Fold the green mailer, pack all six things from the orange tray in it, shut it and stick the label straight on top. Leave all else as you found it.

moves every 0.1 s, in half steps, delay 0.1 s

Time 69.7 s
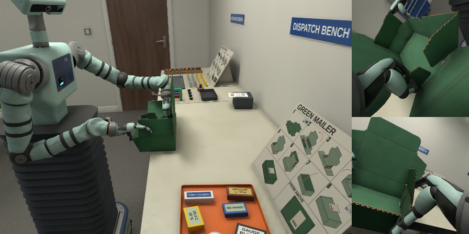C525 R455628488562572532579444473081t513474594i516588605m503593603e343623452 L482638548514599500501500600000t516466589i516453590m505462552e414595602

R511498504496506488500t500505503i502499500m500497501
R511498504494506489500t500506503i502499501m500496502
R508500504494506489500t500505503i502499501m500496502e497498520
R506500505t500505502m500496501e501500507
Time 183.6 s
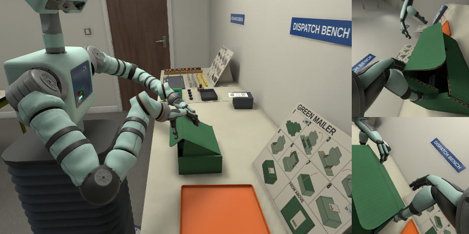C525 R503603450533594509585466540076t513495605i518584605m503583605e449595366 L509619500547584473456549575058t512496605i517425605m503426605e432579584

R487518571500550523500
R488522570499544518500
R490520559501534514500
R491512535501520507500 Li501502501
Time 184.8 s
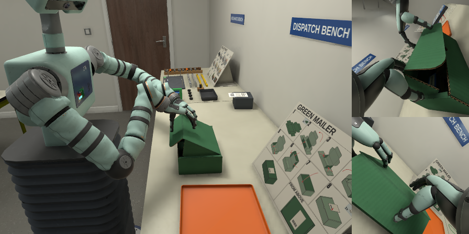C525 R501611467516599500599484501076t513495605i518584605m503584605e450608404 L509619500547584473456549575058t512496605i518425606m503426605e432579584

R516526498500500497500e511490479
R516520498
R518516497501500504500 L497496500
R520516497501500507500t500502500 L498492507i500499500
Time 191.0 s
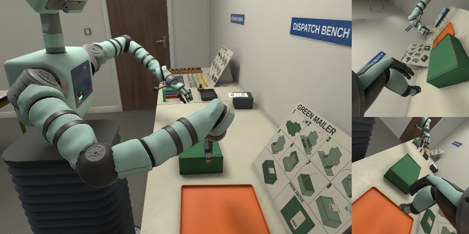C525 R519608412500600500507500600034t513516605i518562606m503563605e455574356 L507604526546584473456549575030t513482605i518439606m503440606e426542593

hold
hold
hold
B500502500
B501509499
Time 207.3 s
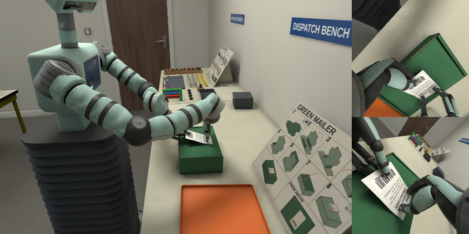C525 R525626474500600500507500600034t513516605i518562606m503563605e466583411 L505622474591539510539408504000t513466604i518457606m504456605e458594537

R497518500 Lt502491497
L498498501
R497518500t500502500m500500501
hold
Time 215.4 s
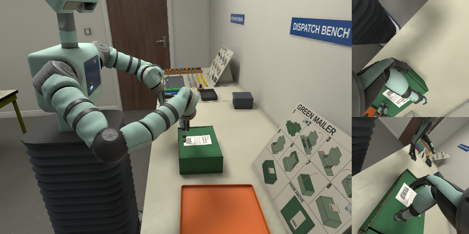C525 R502614458501600500508500600074t513496604i518582605m504584605e451579384 L496605511591539510539408504074t513504605i518417605m504418605e465579575

R482460395
R484466411
R487474434e469478473 L497498502
R492484466
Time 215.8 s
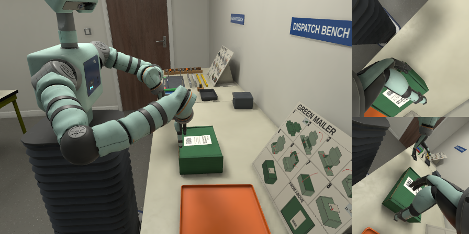C525 R499606436501600501508499600074t513496604i518582605m504583605e440570371 L496605511591539510539408504074t513504605i518417605m504418605e465579575

R495494491
hold
hold
hold
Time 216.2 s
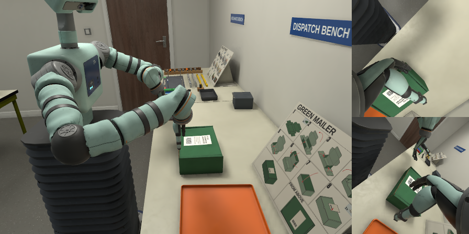C525 R498604431500600500508500600074t513496604i518582605m504583605e437569370 L496605511591539510539408504074t513504605i518417605m504418605e465579575

hold
R497496502
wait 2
R512504529t500504500i500497500m500497500
R527512555t500509500i500491500m500492500
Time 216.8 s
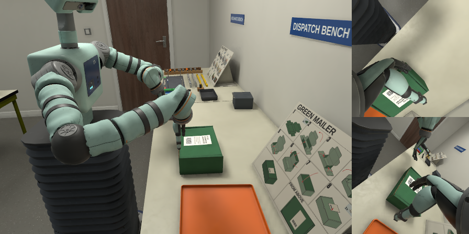C525 R498604432500600500508500600074t513496604i518582605m504583605e437569370 L496605511591539510539408504074t513504605i518417605m504418605e465579575

R537518567t500513500i500488500m500488500
R540520575t499512500i500488500m500488500
R541522579t499512500i500488500m500488500
R541522579t500504500i500497500m500499500
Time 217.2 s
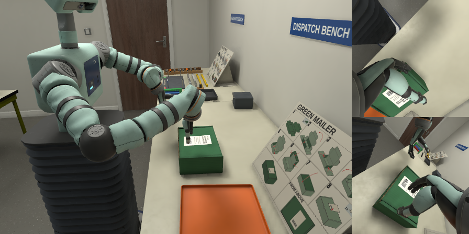C525 R507609447499600500507500600048t513509604i518569605m504570605e448574379 L496605511591539510539408504074t513504605i518417605m504418605e465579575

R540520578t501516498i499490499m500495499
R540520578t500502500i500497500m500496500
R542524577t500502500i500497500
R538528572t500502500i500498500m500499500
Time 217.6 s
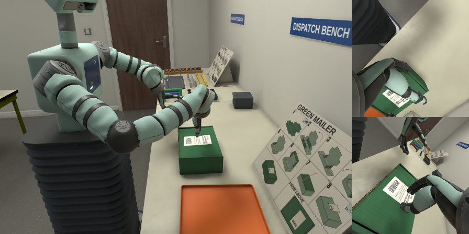C525 R516614464499600500507500600032t513519604i518561605m504564605e459578393 L496605511591539510539408504074t513504605i518417605m504418605e465579575

R529532554t500499500i500501500m500498500
R518534534
R508536517i500501500
R504536505
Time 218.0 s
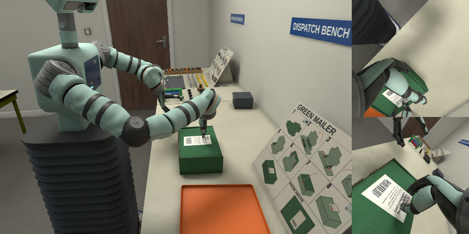C525 R522622474499600500507500600032t513518604i518562605m504562605e465581406 L496605512591539510539408504074t513504605i518417605m504418605e465579575

R503528500
R503520500
R507514499 L498498501
R514514499m499502501
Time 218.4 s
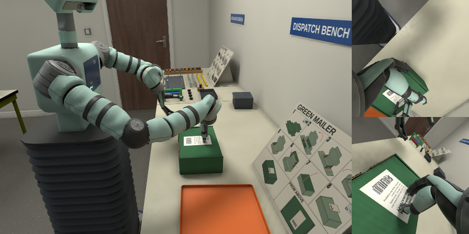C525 R523627475500600500507500600032t513516604i518562605m504561604e464584409 L496604511591539510539408504074t513504605i518417605m504418605e465579575

R520514500
R520514500
R513514497t495501501
R508514497t493501501i500501501m500503502
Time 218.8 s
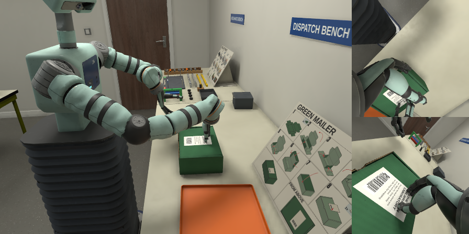C525 R526627475500600500507500600033t518516604i518562605m503561604e466583412 L496605512591539510539408504074t513504605i518417605m504418605e465580575

Rt491501501
Rt490501500m500504501
R504510495t489498499i500504500m499507501
R504484492t489491499i499511500m499514501
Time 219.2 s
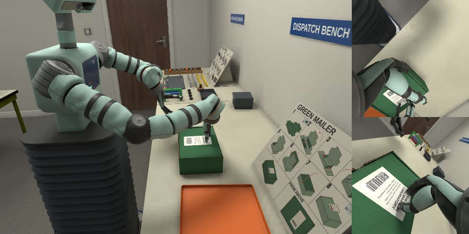C525 R526627475500600500508500600032t516517605i518562606m504561605e466583412 L496605511591539510539408504074t513504605i518417605m504418605e465580575

R499454483t492483499i499518499m499521500
R490434452t501481500i499518499m500519499
R480436419t505486500i500512499m501511499 L493494501502500499500
R476444400t506493500i500505500m501503500
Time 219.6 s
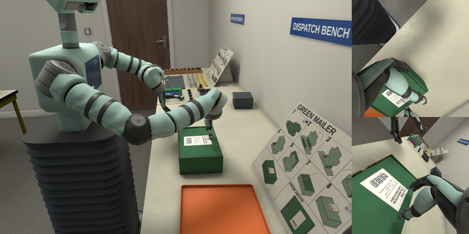C525 R526618467500600500508500600068t507500604i517580605m503582605e466579406 L497605512591539510539408504074t513504605i518417605m504418605e465580575

R477454392t504498500
R478460390
R482460395
R484466414
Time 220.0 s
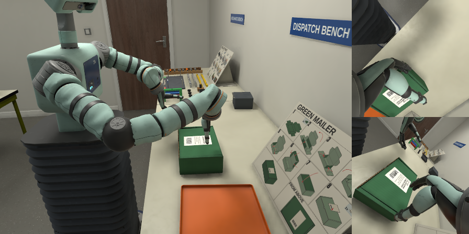C525 R522608444501600500508500600074t512496604i517583605m504583605e459574390 L496605511591539511539408503074t513504605i518417605m504418605e465579575

R487474434
R490484465
hold
R497496500
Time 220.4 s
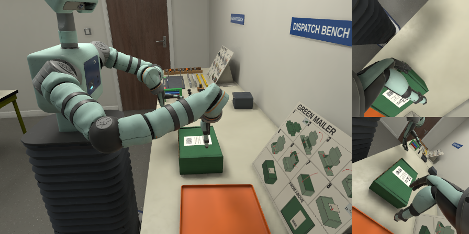C525 R520604432500600500507500600074t512496604i517583605m504583605e454570382 L496605511591539511539408503074t513504605i518417605m504418605e465579575

hold
hold
hold
hold
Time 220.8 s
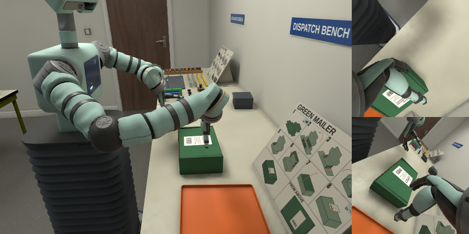C525 R520604432500600500507500600074t512496604i517583605m504583605e454570382 L496605511591539511539408503074t513504605i518417605m504418605e465579575

hold
hold
hold
hold
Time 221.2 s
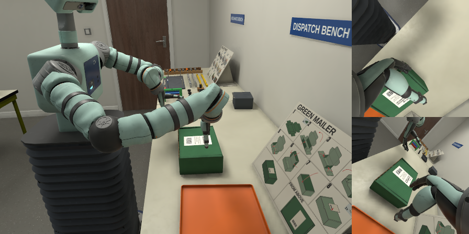C525 R520604432500600500507500600074t512496604i517583605m504583605e454570382 L496605511591539511539408503074t513504605i518417605m504418605e465579575

done
